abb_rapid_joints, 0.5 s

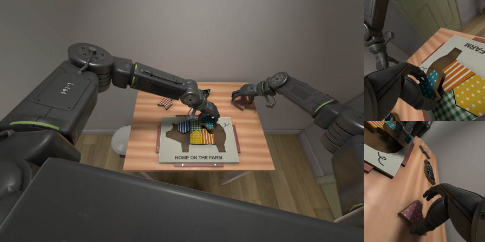R joints 68 31 -91 49 122 -47 -84, 630 -187 42, 17 -3 -99, 19 98 0, 69, tips 12 -2 104, 20 80 105, 5 80 105, -8 34 55, -18 33 50. L joints 81 22 -115 92 82 -28 -3, 468 -30 59, -1 4 -100, -23 97 5, 49, tips 13 -7 105, 20 -68 105, 5 -68 105, -8 -36 47, -18 -35 43. Torso joints 756. Base. Head 12 60. Camera 120 13 630, 49 11 -87, 21 -98 0
T_ROB_R: MoveAbsJ [67.8,30.6,-91.1,48.6,121.8,-46.7,-84.5], vmax, fine, tool0;
T_ROB_R: g_MoveTo 68.9;
T_ROB_R: Set_thumb [12.3,-1.9,104.4];
T_ROB_R: Set_index [19.6,79.7,105.2];
T_ROB_R: Set_middle [5.2,79.6,105.4];
T_ROB_R: Set_ring [-8.0,33.9,55.3];
T_ROB_R: Set_little [-17.7,32.7,49.7];
T_ROB_L: MoveAbsJ [81.1,21.8,-114.7,91.9,81.6,-28.2,-3.4], vmax, fine, tool0;
T_ROB_L: g_MoveTo 48.6;
T_ROB_L: Set_thumb [12.8,-6.8,104.6];
T_ROB_L: Set_index [20.1,-67.8,105.4];
T_ROB_L: Set_middle [4.9,-68.2,105.4];
T_ROB_L: Set_ring [-8.1,-35.7,46.7];
T_ROB_L: Set_little [-18.2,-35.0,42.7];
Set_torso [756.4];
Set_base [0.0,0.0,0.0];
Set_head [12.0,59.9];

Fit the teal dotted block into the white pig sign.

T_ROB_R: MoveAbsJ [68.0,30.6,-91.2,48.9,121.7,-46.6,-84.1], vmax, fine, tool0;
T_ROB_R: g_MoveTo 69.4;
T_ROB_R: Set_thumb [12.4,-1.8,104.5];
T_ROB_R: Set_index [19.6,79.8,105.2];
T_ROB_R: Set_middle [5.2,79.8,105.4];
T_ROB_R: Set_ring [-8.0,34.0,55.0];
T_ROB_R: Set_little [-17.5,32.7,49.6];
T_ROB_L: MoveAbsJ [78.9,21.5,-113.9,90.8,85.1,-26.0,-10.9], vmax, fine, tool0;
T_ROB_L: g_MoveTo 33.8;
T_ROB_L: Set_thumb [13.8,-22.6,102.7];
T_ROB_L: Set_index [19.7,-59.9,104.5];
T_ROB_L: Set_middle [4.6,-60.1,104.3];
T_ROB_L: Set_ring [-8.2,-35.9,46.5];
T_ROB_L: Set_little [-17.9,-35.0,42.7];
Set_base [0.0,-0.2,0.0];
